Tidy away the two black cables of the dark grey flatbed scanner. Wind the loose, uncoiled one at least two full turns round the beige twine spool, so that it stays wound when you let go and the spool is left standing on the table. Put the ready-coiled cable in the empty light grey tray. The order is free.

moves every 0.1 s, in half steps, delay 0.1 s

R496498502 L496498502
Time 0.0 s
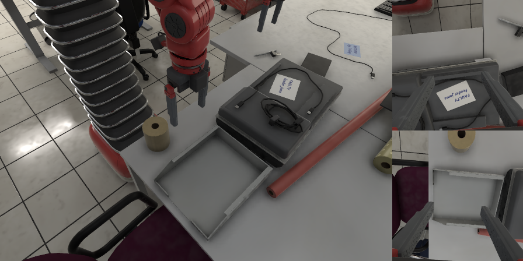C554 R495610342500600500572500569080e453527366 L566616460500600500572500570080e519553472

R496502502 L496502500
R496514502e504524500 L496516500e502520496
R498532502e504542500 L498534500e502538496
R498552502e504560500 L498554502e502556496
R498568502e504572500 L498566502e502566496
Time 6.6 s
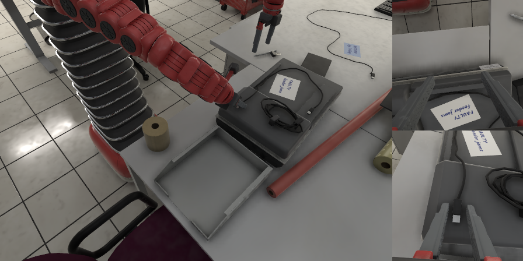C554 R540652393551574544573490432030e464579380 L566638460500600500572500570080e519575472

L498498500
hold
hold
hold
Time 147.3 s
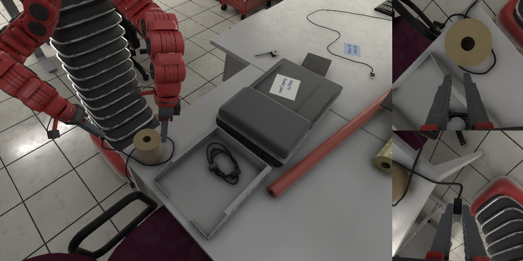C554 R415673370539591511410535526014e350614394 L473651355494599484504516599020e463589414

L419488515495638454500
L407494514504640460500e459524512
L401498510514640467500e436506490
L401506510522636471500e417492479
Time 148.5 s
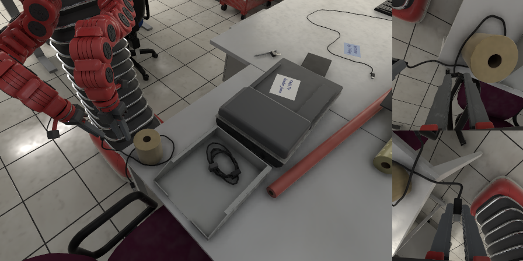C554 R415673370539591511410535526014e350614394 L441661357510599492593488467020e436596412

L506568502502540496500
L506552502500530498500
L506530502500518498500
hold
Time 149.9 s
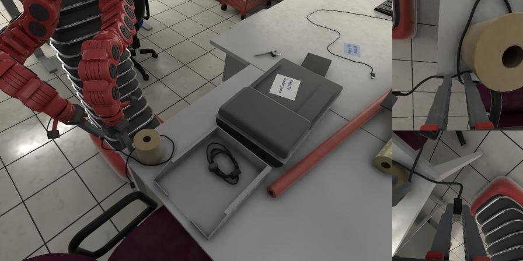C554 R415673370539591511410535526014e350614394 L442674357510599491582487445020e436603412

L504534500
L504536502
L504532502
L504524500
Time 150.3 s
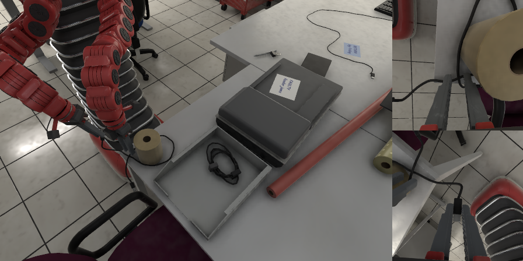C554 R415673370539591511410535526014e350614394 L442679356510599491582487445020e435604412

hold
hold
hold
hold
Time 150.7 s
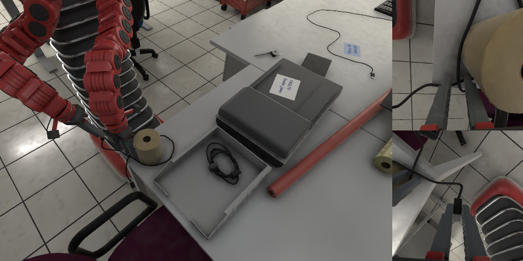C554 R415673370539591511410535526014e350614394 L443682356510599491582487445020e435605411

L500498502500500498480
hold
hold
hold
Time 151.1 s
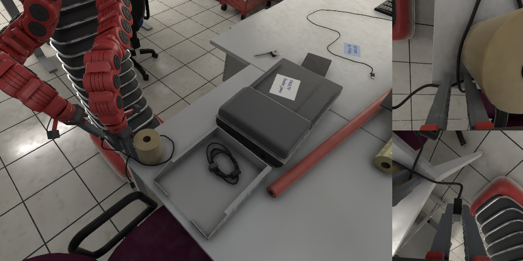C554 R415673370539591511410535526014e350614394 L443682356511599491582486445006e434605411

hold
hold
hold
hold
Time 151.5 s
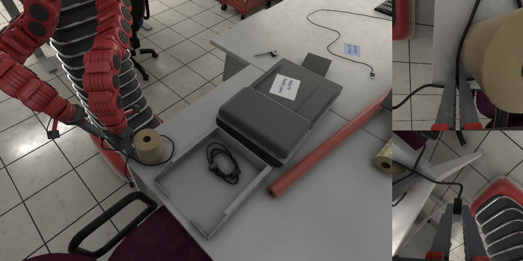C554 R415673370539591511410535526014e350614394 L443682356511599491582486445004e434605411

hold
hold
hold
hold
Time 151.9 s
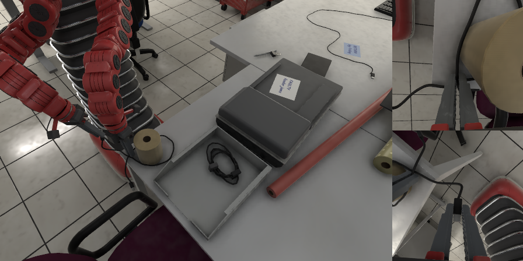C554 R415673370539591511410535526014e350614394 L443682356511599491582486445004e434605411

hold
hold
hold
L498492504500500502500
L498484506
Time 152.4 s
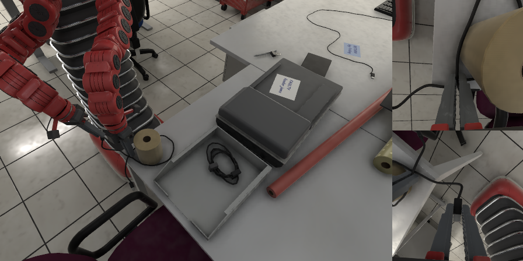C554 R415673370539591511410535526014e350614394 L443682356511599491582486445004e434605411

L494470506500502502500
L494456508500502504500
L491444509500504504500
L495438514502504506500
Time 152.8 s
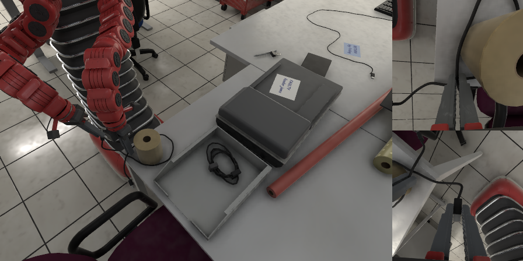C554 R415673370539591511410535526014e350614394 L442678356510599491582487444004e437604413

L497434520504506506500e526470506
L503430522506506506500e524458505
L508426529506508504500e526454506
L512424531506510504500e534456508
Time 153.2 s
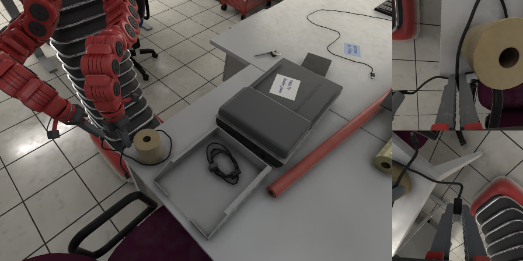C554 R415673370539591511410535526014e350614394 L442668359507599492581490442004e441599414

L518428535508512504500e542464507
L522434535508512504500
L520444529506510504500
L516460525
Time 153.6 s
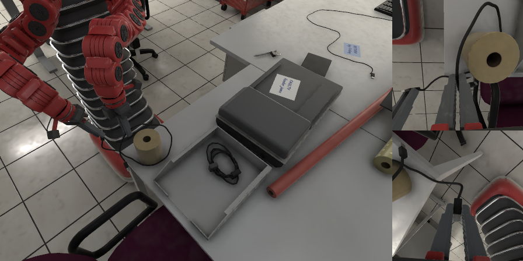C554 R415673370539591511410535526014e350614394 L444657364505600494577493437004e448595416

L509474517504504502500
hold
hold
hold
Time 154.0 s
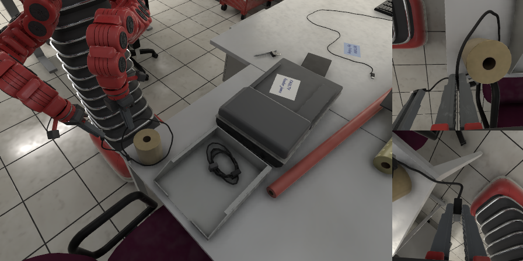C554 R415673370539591511410535526014e350614394 L446654366503600496576495435004e450593416

hold
hold
hold
hold
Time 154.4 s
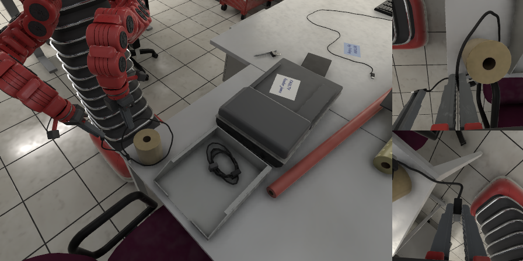C554 R415673370539591511410535526014e350614394 L446653366503600496576495435004e450593416

hold
hold
hold
L505498510498500500500
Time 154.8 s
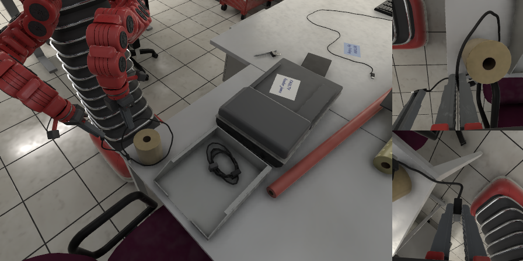C554 R415673370539591511410535526014e350614394 L446653366503600496576495435004e450593416

L511498523496502498500
L524500542492504496500
L534502560490508493500
L547508575488510493500
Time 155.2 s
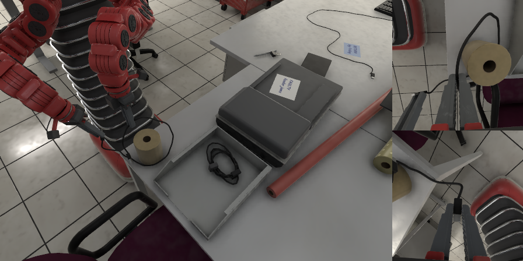C554 R415673370539591511410535526014e350614394 L448653369505600493575491434004e457595422

L557518584490510493500
L569528584e589534584
L577536579500508498500
L586548571
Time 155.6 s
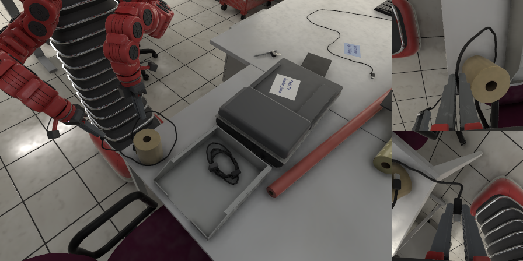C554 R415673370539591511410535526014e350614394 L457656380509599487571485431004e471599435

L588556562504506502500e560542570
L589562554502506502500e552542565
L585568545502506500500
L580570539500506500500
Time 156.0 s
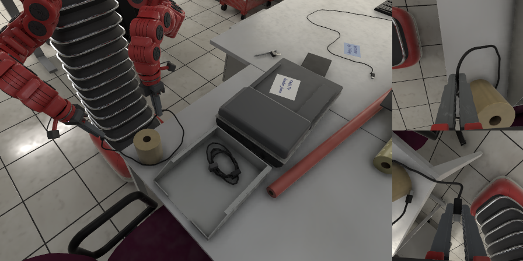C554 R415673370539591511410535526014e350614394 L470665389507599489569487429004e480605445

L574570533498506498500e523544548
L568564530e517544543
L560558528
L554548527
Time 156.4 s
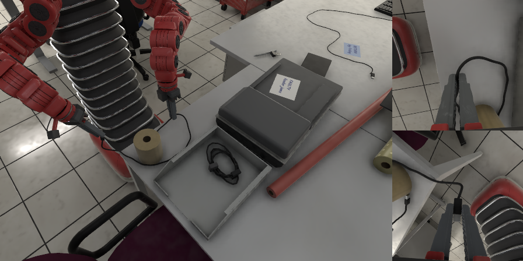C554 R415673370539591511410535526014e350614394 L481676394507599489567487427004e483611452

L547538523
L537528516
L525518514
L513510509
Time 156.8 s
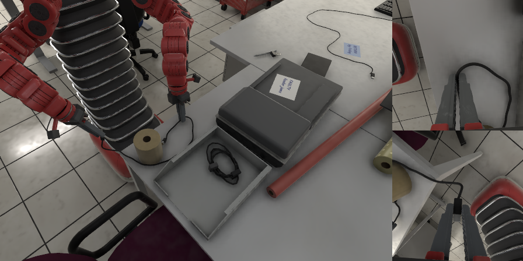C554 R415673370539591511410535526014e350614394 L488682397507599488566486426004e485614455

hold
hold
hold
L500498502500500500528
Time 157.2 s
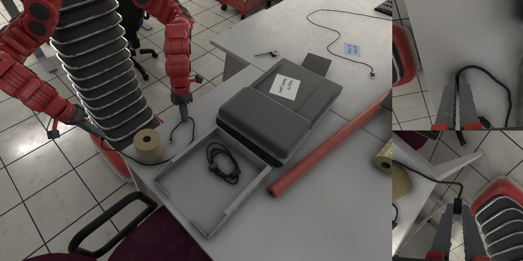C554 R415673370539591511410535526014e350614394 L489683398508599488566486427004e485614456

hold
hold
hold
hold
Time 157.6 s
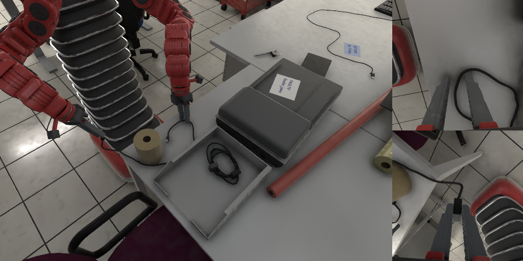C554 R415673370539591511410535526014e350614394 L490683398507599488566486427032e485614456

hold
hold
hold
L500492502500498500500
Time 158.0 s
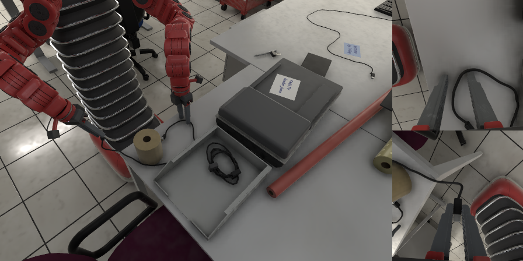C554 R415673370539591511410535526014e350614394 L490683398508599488566486427032e485614456

L498484502502496500500
L496470500502494502500
L492458496504490504500
L485452487506486504500
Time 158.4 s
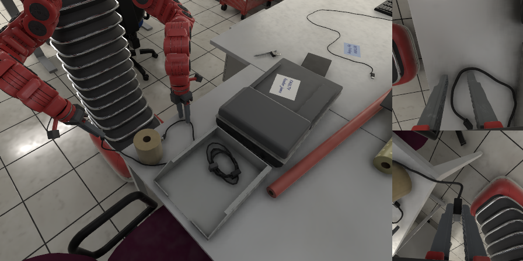C554 R415673370539591511410535526014e350614394 L489680398507599489568487428032e486612455

L478452475510480505500
L465460458512472505500
L453470445518466505500
Re500500498 L444478430518462503500e431468380
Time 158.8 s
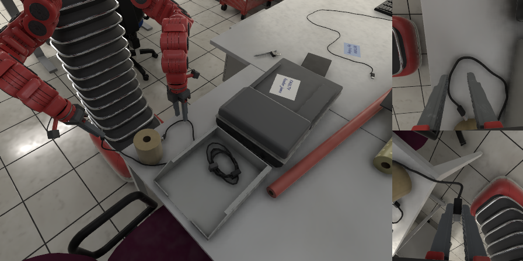C554 R415673370539592511410535526014e350614394 L485674392505600495577493437032e483609445

Re500500498 L438486428520464503500e415464377
Re500500496 L446490439516468501500e418466397
L455494455510478501500e431476420
L472494474506486498500
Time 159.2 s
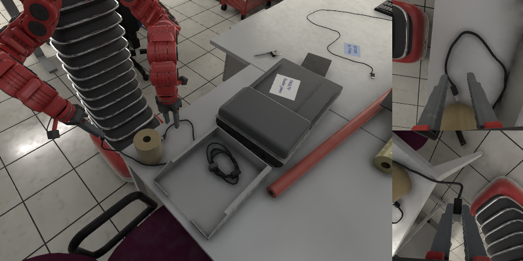C554 R415673370539591511410535526014e350614394 L477672382503600505587500451032e471604428

hold
hold
hold
hold
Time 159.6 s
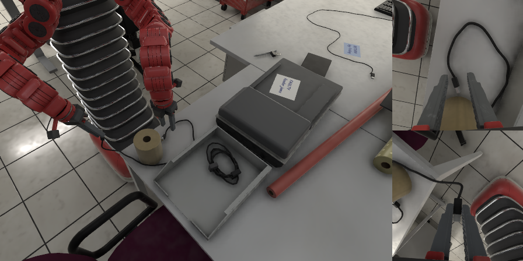C554 R415673370539591511410535526014e350614394 L475672381504600507589500454032e468603425

L494506498498496500500
L490514493498492502500
L483526487496484502500
L479534483496478502500
L477538481496476502500
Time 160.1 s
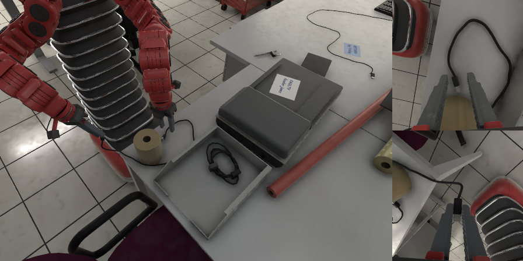C554 R415673370539591511410535526014e350614394 L473675379503600506591500458032e465605424

L481538483496480502500
L487536489
L494532498
L498524500
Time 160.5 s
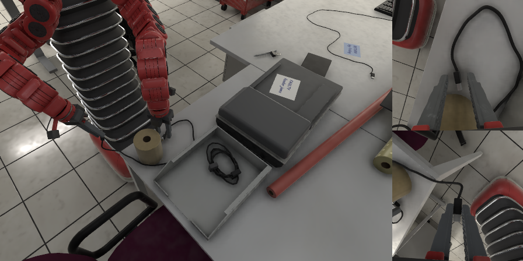C554 R415673370539591511410535526014e350614394 L470681376501600505595501468032e462607422

L500516502
L500508502
hold
hold
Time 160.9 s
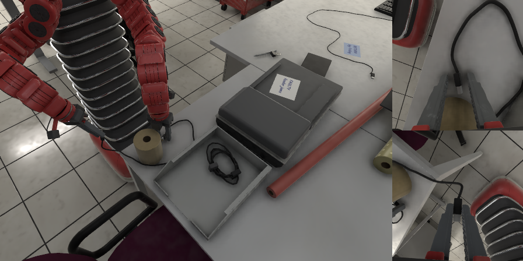C554 R415673370539591511410535526014e350614394 L470684376501600504595500468032e461608422

hold
L500498504500500500468
hold
hold
L500498502
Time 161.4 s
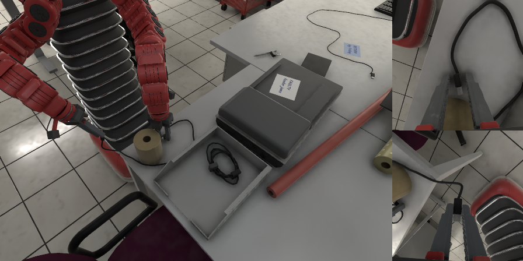C554 R415673370539591511410535526014e350614394 L470684376501600505595500468013e461609422

hold
hold
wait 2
L500494504500502500500
L498488508500506500500
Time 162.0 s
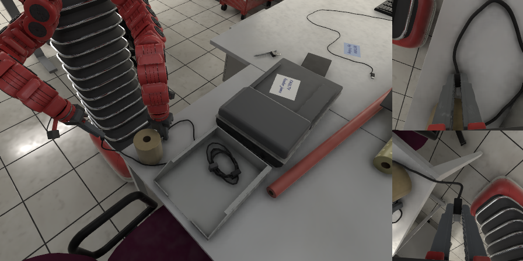C554 R415673370539591511410535526014e350614394 L470684376501600505595500468009e461609422

L493478512498510500500
L487472515498514500500
L469470516496518500500
L447472517494522502500
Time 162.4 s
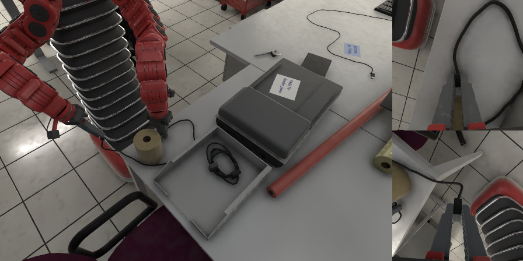C554 R415673370539591511410535526014e350614394 L469681378502600504593499463009e464609425

L421480513490524501500e498502532
Re502498500 L403488506486522501500e486504529
L397492486486512501500
L400494468488498499500
